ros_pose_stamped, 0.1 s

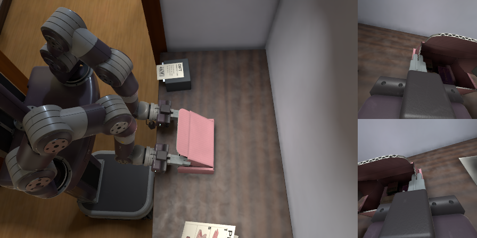R 460 -78 106, 97 -5 -23, -6 -100 -4, 2. L 459 103 104, 97 -1 -25, 0 -100 2, 2. Base. Camera 507 -382 1119, -8 42 -90, 100 5 -6
right_pose: {position: {x: 0.4595, y: -0.0783, z: 0.1062}, orientation: {x: 0.785, y: -0.035, z: 0.619, w: 0.003}}
right_gripper: {position: 0.0018}
left_pose: {position: {x: 0.4594, y: 0.1031, z: 0.1035}, orientation: {x: 0.790, y: 0.006, z: 0.613, w: 0.009}}
left_gripper: {position: 0.0018}
base: {forward: 0.0000, left: 0.0000, turn_left: 0.000}

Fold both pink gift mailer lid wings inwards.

right_pose: {position: {x: 0.4594, y: -0.0809, z: 0.1036}, orientation: {x: 0.788, y: -0.039, z: 0.615, w: 0.006}}
right_gripper: {position: 0.0218}
left_pose: {position: {x: 0.4599, y: 0.1040, z: 0.1043}, orientation: {x: 0.791, y: 0.013, z: 0.612, w: 0.016}}
left_gripper: {position: 0.0001}
base: {forward: 0.0001, left: 0.0001, turn_left: 0.000}
